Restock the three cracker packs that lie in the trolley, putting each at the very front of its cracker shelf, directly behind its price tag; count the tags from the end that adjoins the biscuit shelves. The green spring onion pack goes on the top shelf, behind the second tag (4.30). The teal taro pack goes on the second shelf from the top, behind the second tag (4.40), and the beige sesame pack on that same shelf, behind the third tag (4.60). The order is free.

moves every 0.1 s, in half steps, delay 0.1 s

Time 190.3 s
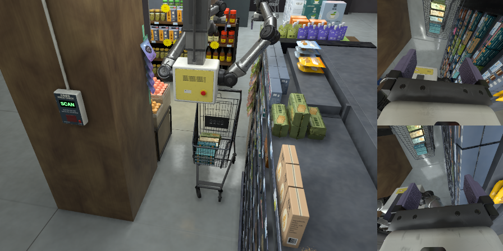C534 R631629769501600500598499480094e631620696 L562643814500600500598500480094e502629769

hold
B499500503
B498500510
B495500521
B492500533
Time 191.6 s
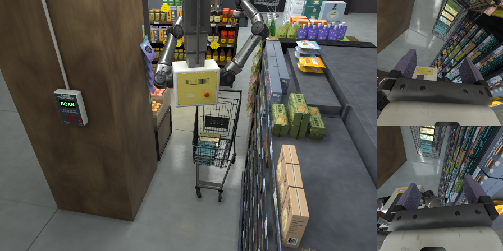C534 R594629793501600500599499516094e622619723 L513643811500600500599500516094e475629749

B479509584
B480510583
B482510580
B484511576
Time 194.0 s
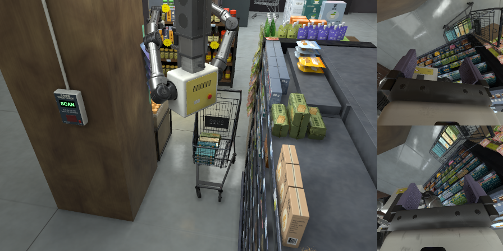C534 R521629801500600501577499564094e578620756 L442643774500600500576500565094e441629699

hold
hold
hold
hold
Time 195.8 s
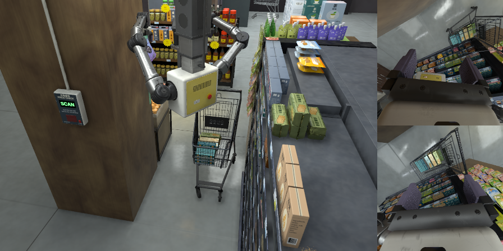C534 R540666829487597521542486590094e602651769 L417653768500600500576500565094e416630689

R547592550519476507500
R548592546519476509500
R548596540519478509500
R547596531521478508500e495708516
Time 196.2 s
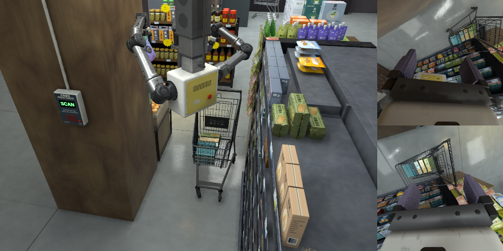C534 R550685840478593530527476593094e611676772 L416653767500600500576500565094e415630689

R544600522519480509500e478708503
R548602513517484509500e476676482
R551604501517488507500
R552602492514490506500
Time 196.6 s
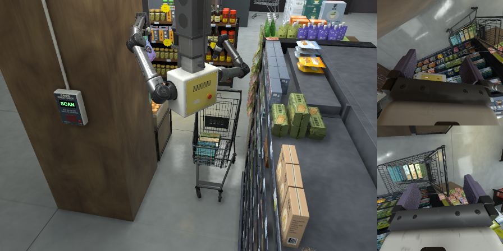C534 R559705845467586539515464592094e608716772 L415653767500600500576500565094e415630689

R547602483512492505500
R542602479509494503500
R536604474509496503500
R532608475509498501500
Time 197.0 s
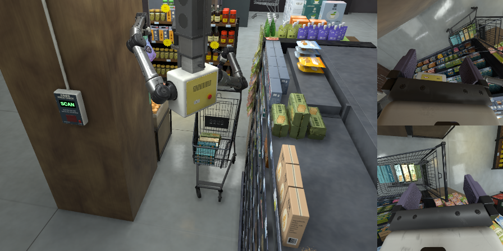C534 R569726842461581544511456589094e605740761 L416653767500600500576500565094e415630689

R526610475506500500500
R520610475504502499500
R513610475503502497500
R509612476503504495500
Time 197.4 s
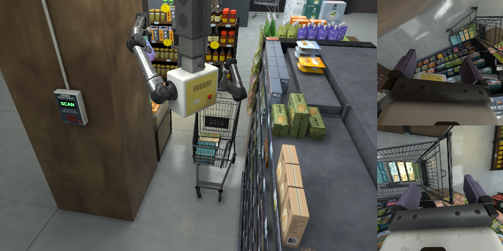C534 R574748837460578548511452587094e603755746 L416653767500600500576500565094e415630689

R506614477500506494500
R504614478498506492500e477538446
R500614479497506490500e475536453
R494614481496506489500e473532460
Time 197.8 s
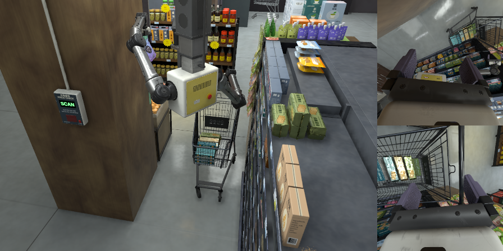C534 R576772832465579550511451586094e600764733 L416653767500600500576500565094e415630689

R491614484493508485500e474528470
R487614485491510484500e471524480
R484614488487510485500e468522491
R480612489485510484500e463522501
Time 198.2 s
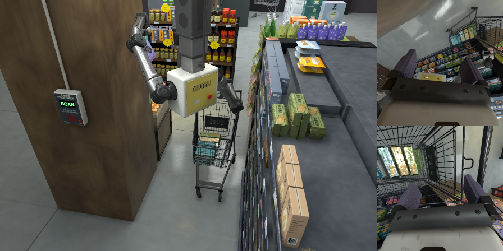C534 R574796829476584548511454588094e594770727 L416653767500600500576500565094e415630689

R475612493481512481500
R470610492479512479500
R470606492477512480500
R471596494477512480500
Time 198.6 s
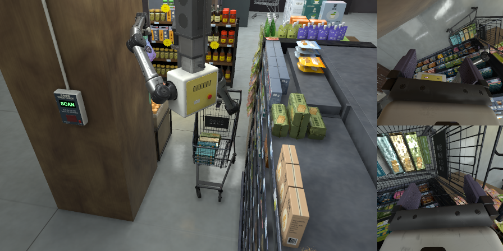C534 R569819827490592538513464592094e586774729 L416653767500600500576500565094e415630689

R475574495480508483500
R482550497486506488500e463508524
R493524498e476504511
hold
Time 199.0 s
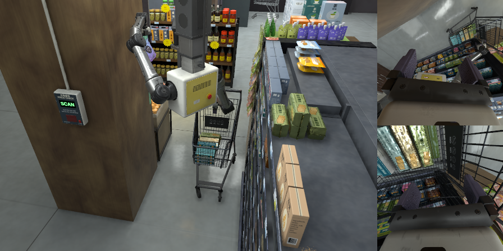C534 R564835826503597525516475596094e577776735 L415653767500600500576500565094e415630689

R500500500
hold
hold
R500504500e500506500 L500504500e504504501
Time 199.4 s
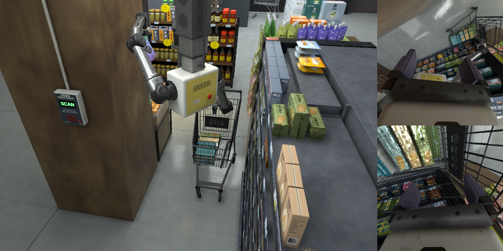C534 R564836826504597524516476596094e576776736 L416653767500600500576500565094e415630689

R500514500e500514500 L500514500e504512501
R499524498e500526500 L500524500e502524501
R499534498e500534500 L500534500e500536500
R502544499e500542500 L500544500e498542501
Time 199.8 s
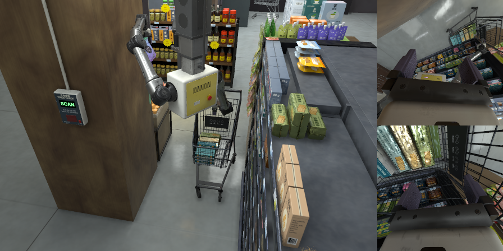C534 R564840826504597524516476596094e576779736 L416656767500600500576500565094e415632689

R502552499e499544502 L500552500e495546497
R500552500e497544503 L500552500e495544497
R498548501e499542502 L500548500e498542499
R500544500e500542500 L500544500e499542498
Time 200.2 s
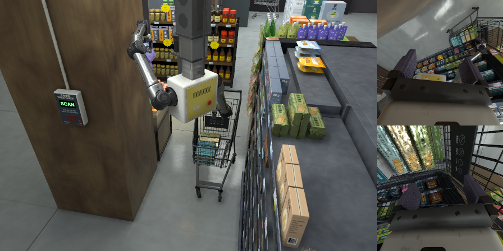C534 R564851826504597524516476596094e575788736 L416667767500600500576500565094e415641689

R502542499e500542500 L500542500e500542500
R500540500e500542500 L500540500e500542500
R500540500e500542500 L500538500e500542500
R501540502e501542502 L500540500e500542500
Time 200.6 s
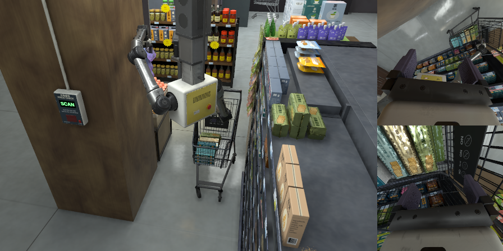C534 R564859826504597524516476596094e575796736 L416676767500600500576500565094e414649688

R500542500e500542500 L500542500e500542500
R500540500e500542500 L500542500e500542500
R500542500e500542500 L500542500e500542500
R500542500e500544500 L500542500e500542500
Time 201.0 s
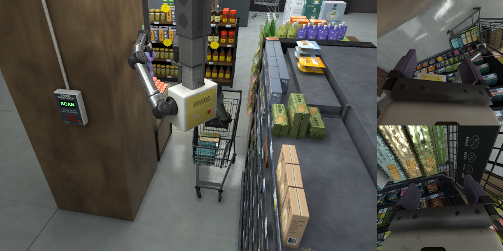C534 R564868826504597524516476596094e575805736 L416684767500600500576500565094e414658688

R500542500e500544500 L500542500e500542500
R500540500e502542499 L500540500e502542499
R500542500e502542499 L500542500e500542500
R500542500e500542500 L500542500e500542500
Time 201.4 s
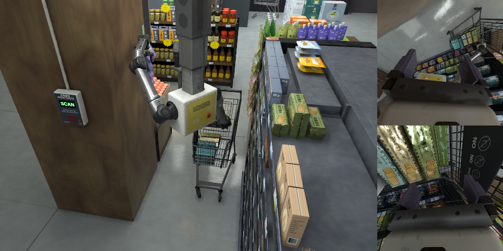C534 R564876826504597524516476596094e575814736 L416693767500600500576500565094e414667688

R500544500e498542501 L500544500e500542500
R500542500e500542500 L500542500e500542500
R500542500e500542500 L500542500e500542500
R500542500e500542500 L500542500e500542500
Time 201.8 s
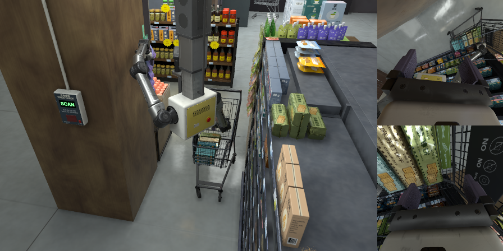C534 R564885826504597524516476596094e575822736 L416702767500600500576500565094e414676688

R500540500e500542500 L500540500e500542500
R500536500e502542499 L500536500e502542501
R500530500e504542499 L500530500e507542502
R500520500e504532499 L500520500e507530502
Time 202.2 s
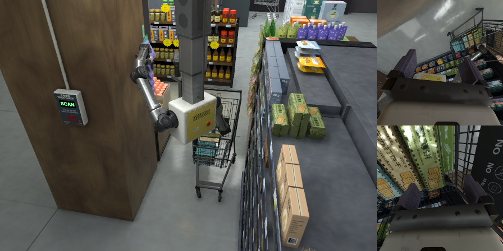C534 R564893826504597524516476596094e575831736 L415710767500600500576500565094e415684689

R500510500 L500510500
hold
hold
hold
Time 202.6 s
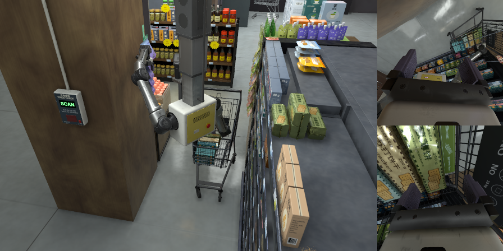C534 R564895826504597524516476596094e576835736 L416711767500600500576500565094e416688689

hold
R488514502502500499500
R474526504
R468534504504502499500
R472534504
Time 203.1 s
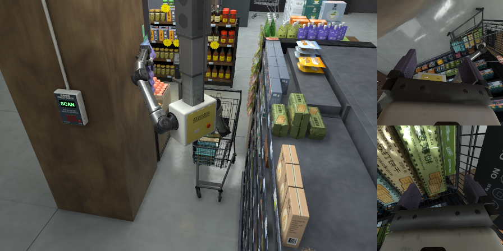C534 R561898826504597525516475595094e574836736 L416712767500600500576500565094e415688689

R480534504
R489530504502500499500
R494526502
R496524499
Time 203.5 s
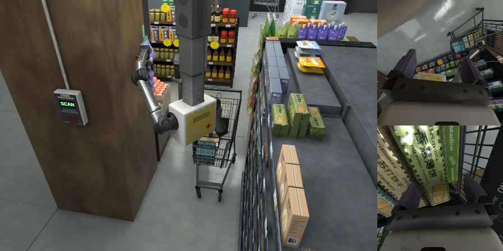C534 R557904827505596526517473595094e569836738 L415712767500600500576500565094e415688689

R499516502
R501506510
R505498522504500501500
R506498532506500500500
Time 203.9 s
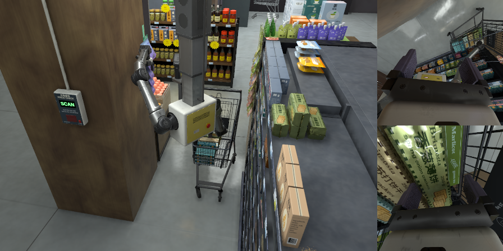C534 R556908828505596526516473595094e567836740 L415712767500600500576500565094e415688689

R507498537508500498500
R506498540508500498500
R507498537508500500500
R506498532506500500500
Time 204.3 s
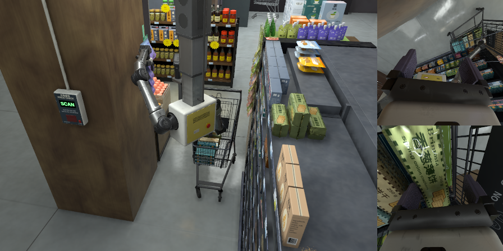C534 R558908835506595531516469594094e566835745 L415712767500600500576500565094e415688689

hold
R500500500
R496502480
R494502468
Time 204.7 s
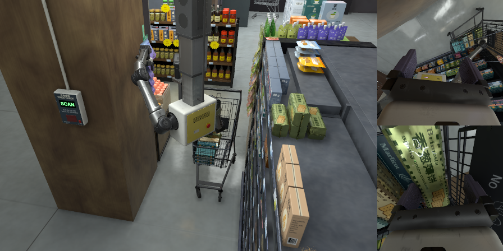C534 R558907839506594533516467593094e565833748 L415712768500600500576500565094e415688689

R497502476
R499500490
hold
hold
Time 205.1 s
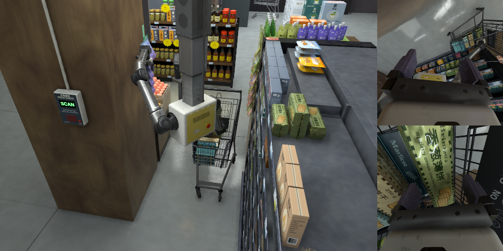C534 R558907834506594533516466593094e567835743 L415712767500600500576500565094e415688689

R502514499
R502526501500502500500
R501532504
R499532504
